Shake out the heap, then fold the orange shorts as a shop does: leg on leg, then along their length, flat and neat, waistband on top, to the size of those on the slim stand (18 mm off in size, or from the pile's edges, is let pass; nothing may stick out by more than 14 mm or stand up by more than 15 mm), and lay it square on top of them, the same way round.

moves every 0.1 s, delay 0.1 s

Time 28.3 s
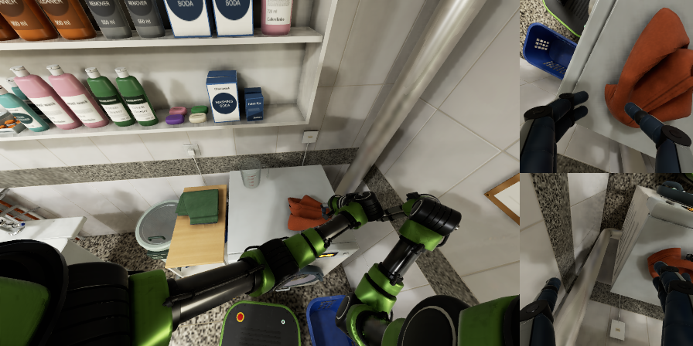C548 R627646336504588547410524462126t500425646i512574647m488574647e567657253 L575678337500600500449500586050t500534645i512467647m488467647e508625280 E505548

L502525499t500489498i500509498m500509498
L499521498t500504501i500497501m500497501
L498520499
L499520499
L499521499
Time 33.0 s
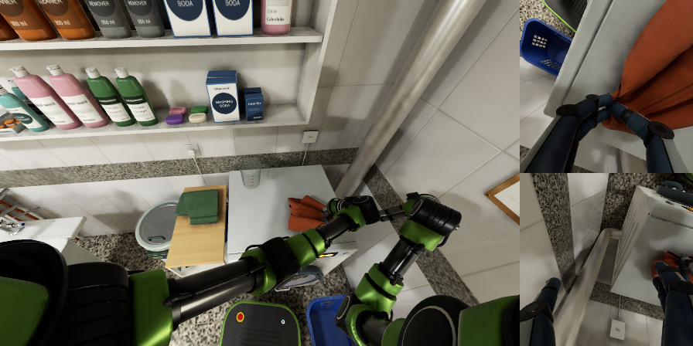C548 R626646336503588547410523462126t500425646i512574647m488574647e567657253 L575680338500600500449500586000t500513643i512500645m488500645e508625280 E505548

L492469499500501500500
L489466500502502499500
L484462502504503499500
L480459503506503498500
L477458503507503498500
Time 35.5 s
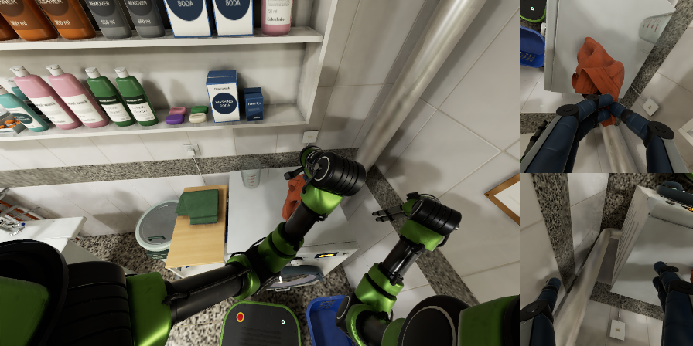C548 R627646336503588547410523462126t500425646i512574647m488574647e567657253 L536605344516589543464465586000t500513643i512500645m488500645e497636280 E505548

L474461500510502498500
L474461500510502499500
L474461500510502499500
L473461500511502499500
L473461500511502499500
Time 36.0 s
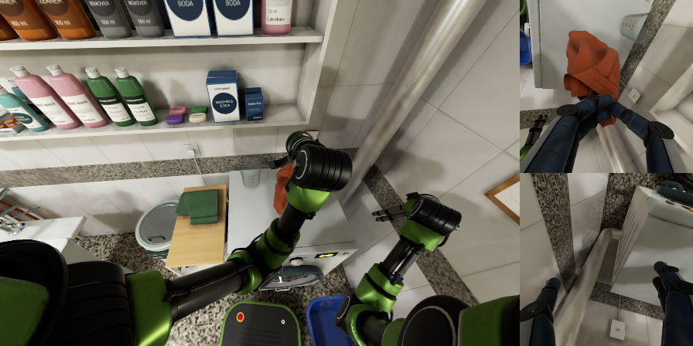C548 R627646336503588547410523462126t500425646i512574647m488574647e567657253 L528592344519583553465456582000t500513643i512500645m488500645e498634282 E505548

L474463499510502499500
L481473499507502499500
hold
L495493499
hold
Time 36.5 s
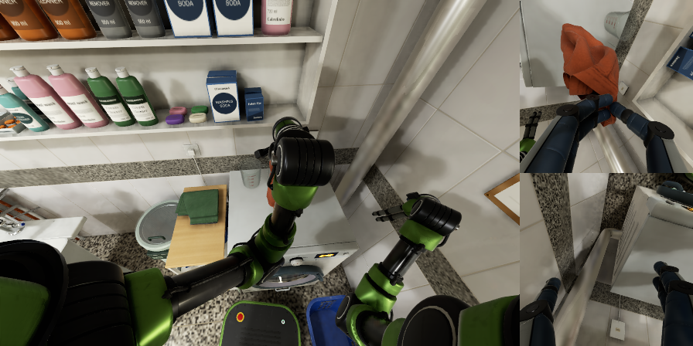C548 R627646336503588547410524462126t500425646i512574647m488574647e568657253 L520581344521577560467448578000t500513643i512500645m488500645e499631285 E505548

hold
hold
hold
hold
L498499498
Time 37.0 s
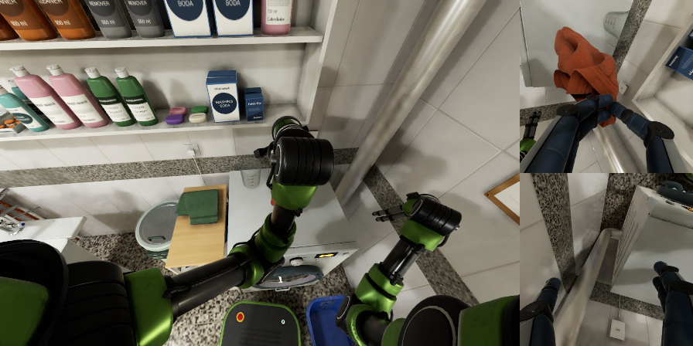C548 R627646336503588547410523462126t500425646i512574647m488574647e568657253 L520580344521577560467448578000t500513643i512500645m488500645e499631285 E505548

hold
hold
R492499500501494504500t500506500i500494500m500494500
R486499502503489508500t500512500i500488500m500488500
R480499503505484511500t500511500i500489500m500489500
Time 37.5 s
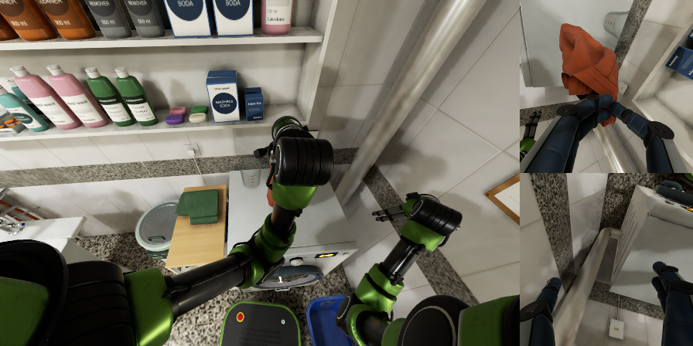C548 R626646336501588547411522460125t500428646i512570647m488570647e568657253 L520580344521577560467448578000t500513643i512500645m488500645e499631285 E505548

R478499503505482513500t500511499i500490499m500490499
R477499503506481513500t500511500i500489500m500489500
R477499503506481513500t500511500i500489500m500489500
R477499504506481514500t500503500i500498500m500498500
R477499504506481514500t500515500i500489500m500489500
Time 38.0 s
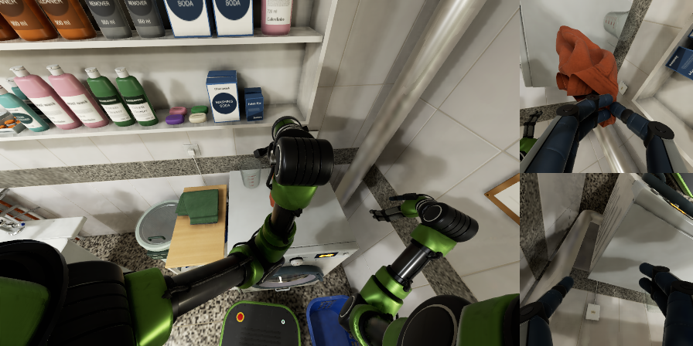C548 R616646338472582550421510439089t500446646i512552647m488552647e570657252 L520580344521577560467448578000t500513643i512500645m488500645e499631285 E505548

R477499504506481514500t500504500i500496500m500496500
R477500504506481513500t500513500i500489500m500489500
R477499504506482513500t500497500i500500499m500500499
R477500504505482513500i500501500m500501500
R477500504505481513500
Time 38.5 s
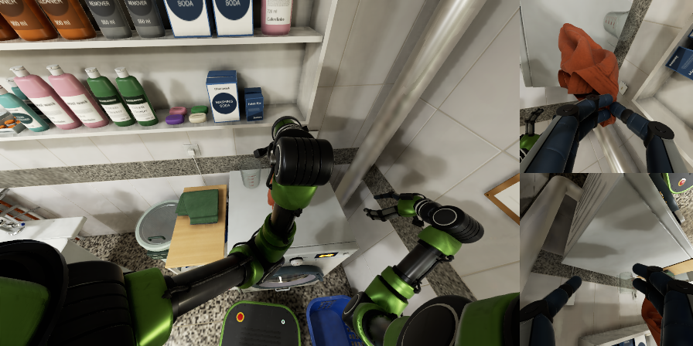C548 R607646340447571545437503422076t500453646i512546646m488546646e573656253 L520580344521577560467448578000t500513643i512500645m488500645e499631285 E505548

R477500504505481513500
R477499505506481513500
R476500505506481514500
R476500505506481514500
R477500505506482513500
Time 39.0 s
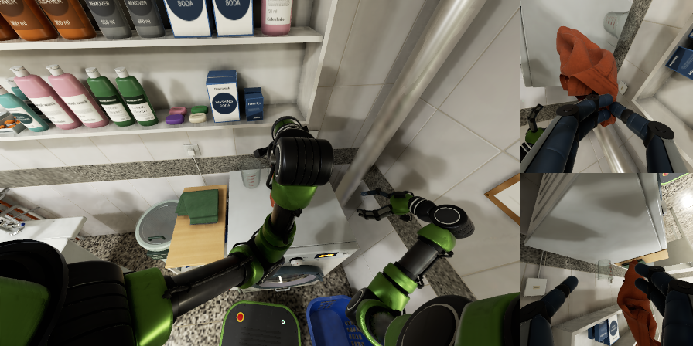C548 R599646342427559535457499410080t500451646i512548647m488548647e575655255 L520580344521577560467448578000t500513643i512500645m488500645e499631285 E505548

R483499503504487509500
hold
hold
L498499498
hold
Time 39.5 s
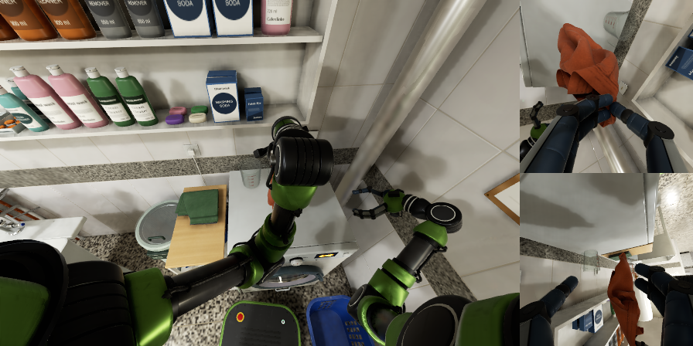C548 R594646342417550526470499405080t500451646i512548647m488548647e577654258 L520580344521577560467448578000t500513643i512500645m488500645e499631285 E505548

hold
hold
hold
hold
hold
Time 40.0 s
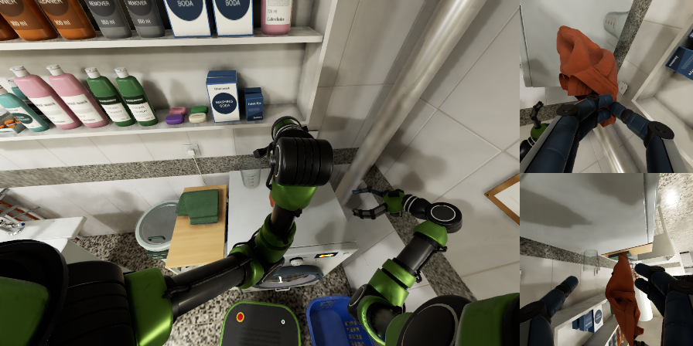C548 R594646343417550526470499405080t500451646i512548647m488548647e577654258 L520580344521577560467448578000t500513643i512500645m488500645e499631285 E505548

hold
hold
hold
hold
hold
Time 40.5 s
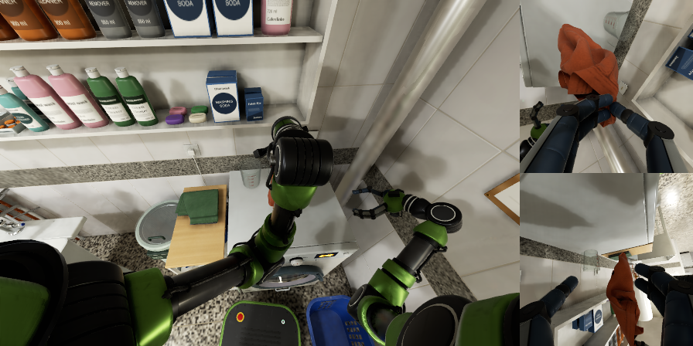C548 R594646343417550526470499405080t500451646i512548647m488548647e577654258 L520580344521577560467448578000t500513643i512500645m488500645e499631285 E505548

hold
hold
hold
hold
hold
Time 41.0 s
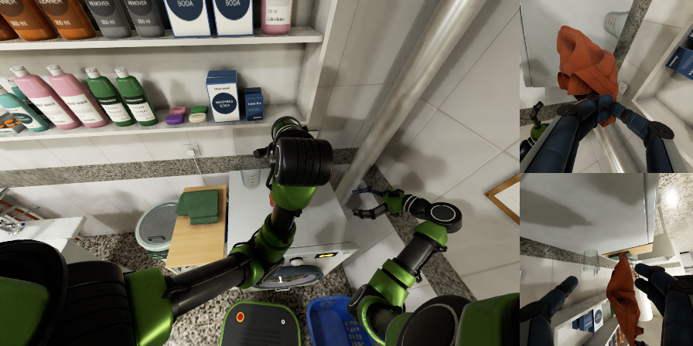C548 R594646343417550526470499405080t500451646i512548647m488548647e577654258 L520580344521577560467448578000t500513643i512500645m488500645e499631285 E505548

hold
hold
hold
hold
hold
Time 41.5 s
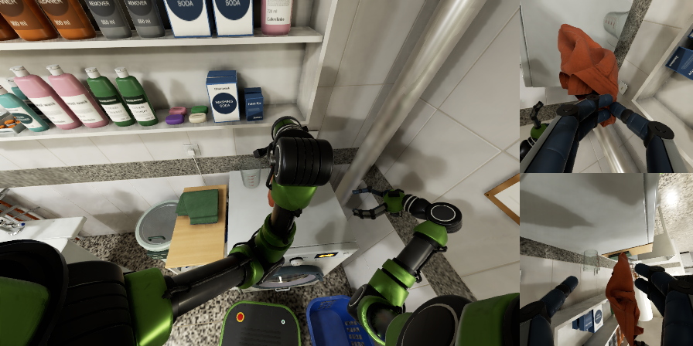C548 R594646343417550526470499405080t500451646i512548647m488548647e577654258 L520580344521577560467448578000t500513643i512500645m488500645e499631285 E505548

hold
hold
hold
hold
hold
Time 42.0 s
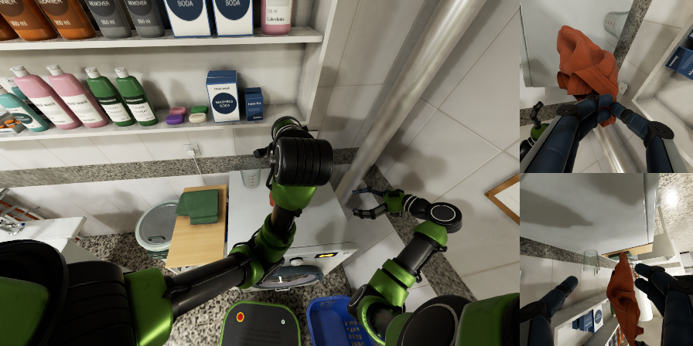C548 R594646343417550526470499405080t500451646i512548647m488548647e577654258 L520580344521577560467448578000t500513643i512500645m488500645e499631285 E505548

hold
hold
hold
hold
hold
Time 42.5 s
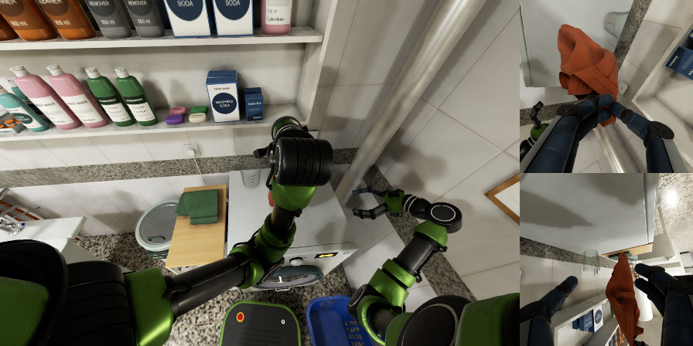C548 R594646343417550526470499405080t500451646i512548647m488548647e577654258 L520580344521577560467448578000t500513643i512500645m488500645e499631285 E505548

L498500499499501493500
L497501499497503487500
L496502499496504481500
L496502499495504479500
L496502499495504478500
L496502499495505478500
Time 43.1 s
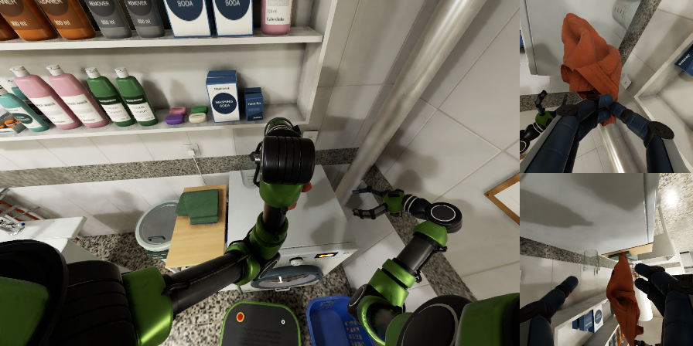C548 R594646343417550526470499405080t500451646i512548647m488548647e577654258 L520581344535574557462456581000t500513643i512500645m488500645e495632288 E505548

L496502499495505478500
L496503499495505478500
L497503499495504478500
L497503499495504478500
L497503499495505478500
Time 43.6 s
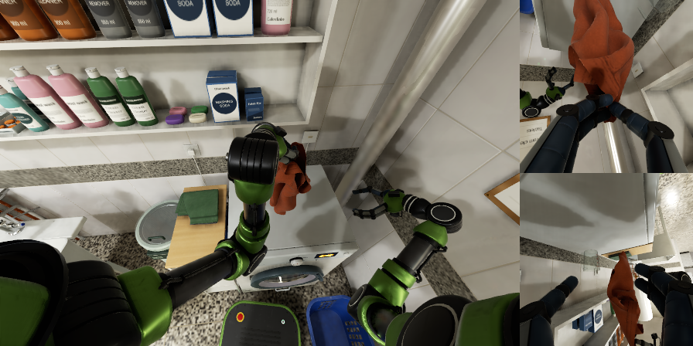C548 R594646342417550526470499405080t500451646i512548647m488548647e577654258 L520582344560563549456475586000t500513643i512500645m488500645e484637291 E505548

L496498499495505478500
L497473499496504484500
L497454499
L499482499
L500534499500500499500
